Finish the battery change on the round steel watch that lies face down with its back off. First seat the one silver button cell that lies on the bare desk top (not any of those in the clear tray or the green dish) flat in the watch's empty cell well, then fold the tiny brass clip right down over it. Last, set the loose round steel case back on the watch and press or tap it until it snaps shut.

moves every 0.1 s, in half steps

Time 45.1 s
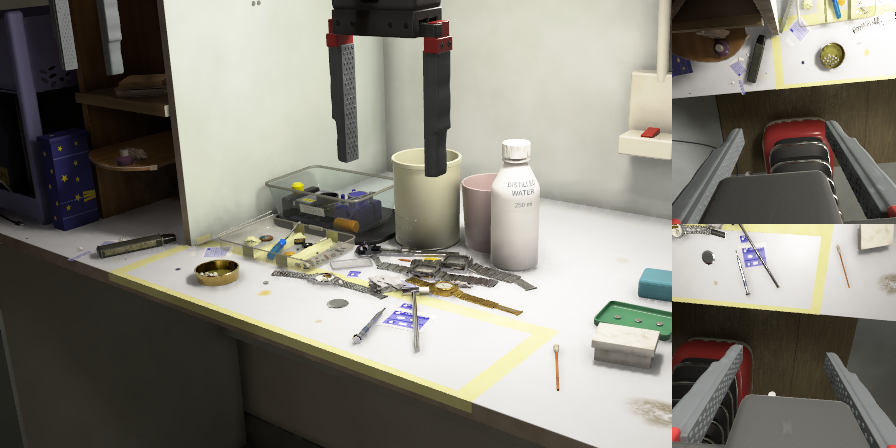C520 R514550423500600500577500436080e471479400 L432537496500600500577500436080e397476463

R497500499500500500460 L497500499
R494498507502500499460
R486496519503500497460
R471492540508498493460e448520547 L497498499
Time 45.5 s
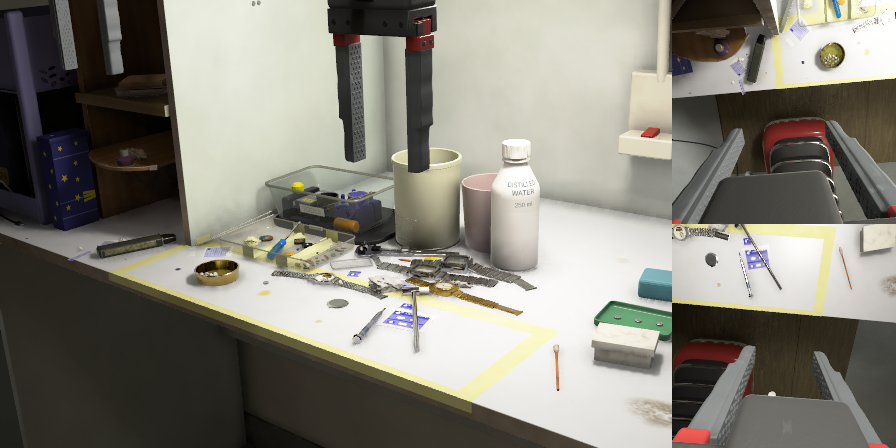C520 R513550425501600501577500436048e470479401 L432537496500600500577500436080e397476463

R452488564512498491460e418532576 L497494499
R433488580513496490473e397540593 L498490501e496488506
R427488587515496488500e395530587 L499490503e494486511
R426486590514496486500e397522576 L499492503e496488510
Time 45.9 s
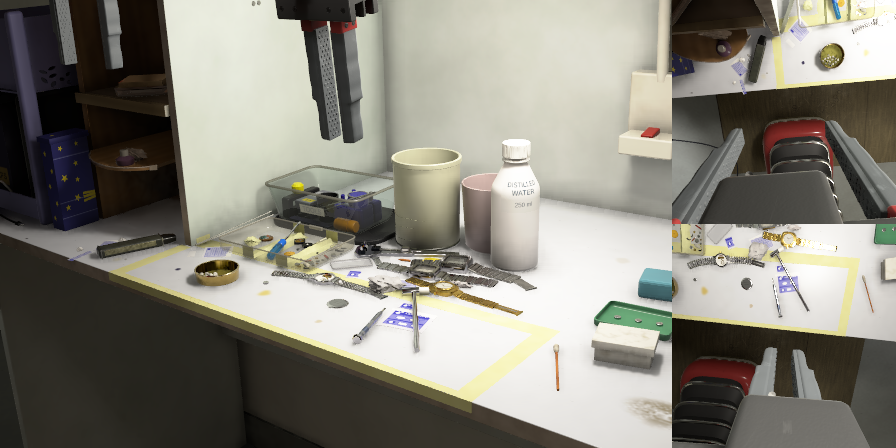C520 R503547439508599511578501437014e454485415 L432536496500600500577500436080e396474464

R425486592515496488500e398514564 Le495494504
R441488573511496489500e423506545 L499498498e499496503
R465494542506498493500 L499500498
hold
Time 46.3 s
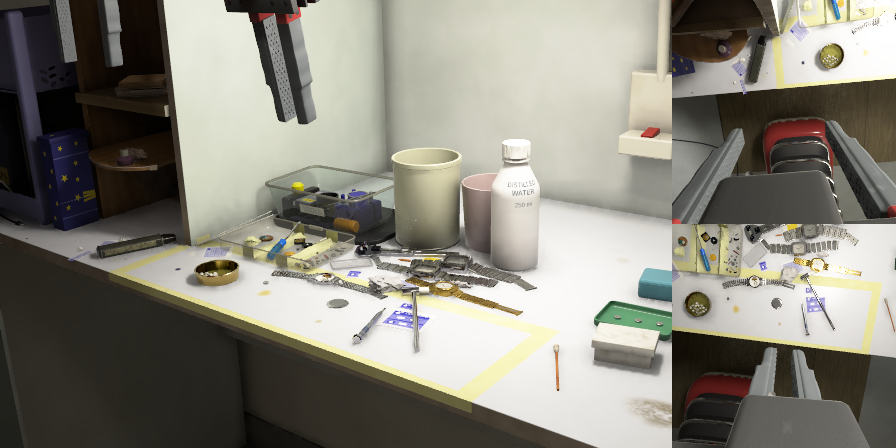C520 R493545451513598517579500439014e439487424 L432535496500600500577500436080e396473465

hold
hold
hold
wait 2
L497502497
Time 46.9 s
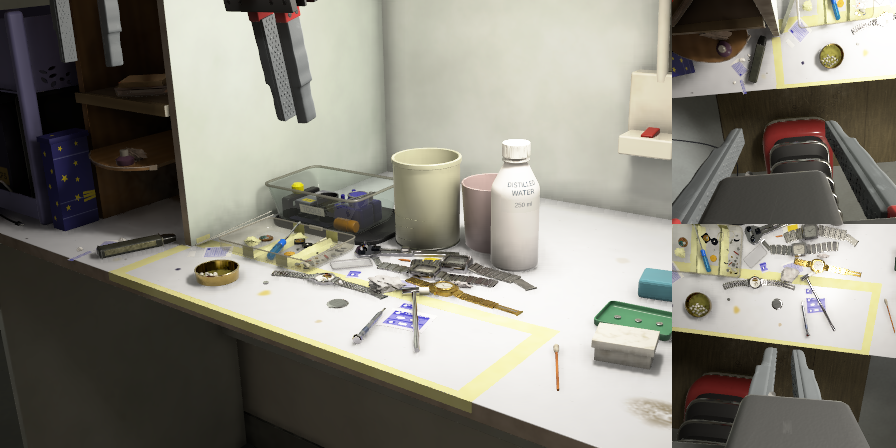C520 R493545451513598517579500439014e439487424 L432535496500600500577500436080e396473465

hold
hold
hold
R489500511504500499500
R479502523506500498500
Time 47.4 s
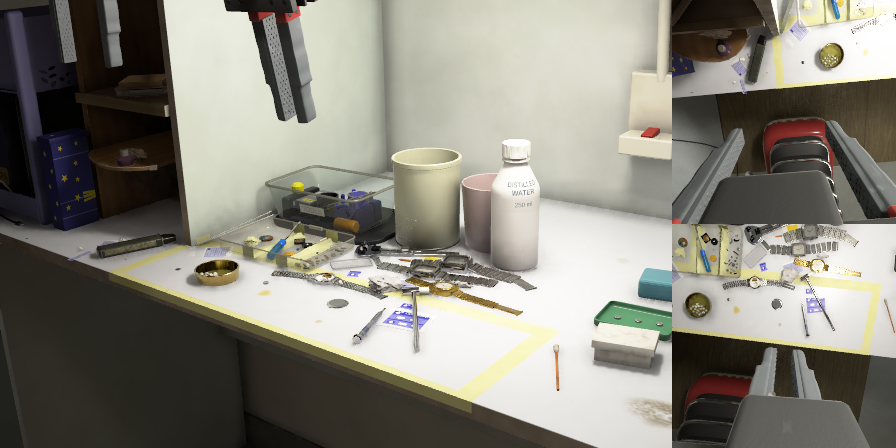C520 R493545451513598517579500439014e438487424 L432535496500600500577500436080e396473464

R462500545509498494500e456516520 Le500500500
R450500563512496491500e441516524
R440500577515496488500e426520525
R434502582515496488500e421518523
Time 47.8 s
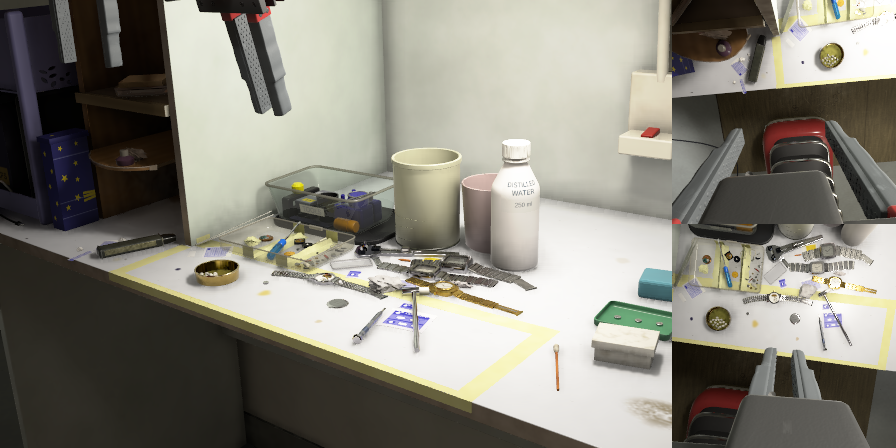C520 R486545461517595524580501440014e429489428 L432535496500600500577500436080e396474464

R436500582515498488500e424518519
R440500577515498488500 L499502498
R452500562512498491500
R466500544510498494500e465514505
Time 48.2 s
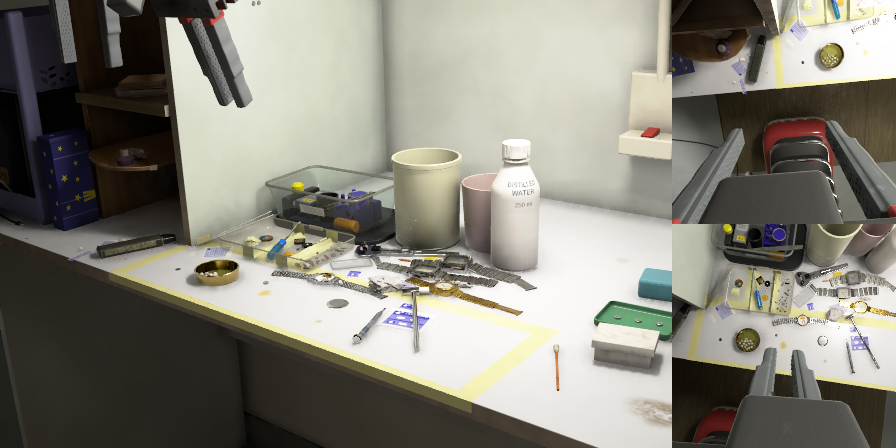C520 R475544475523592532581500441014e416492431 L432536496500600500577500436080e396474464

R483500522e483512500 L499500498
Re496508500
R496500501
hold
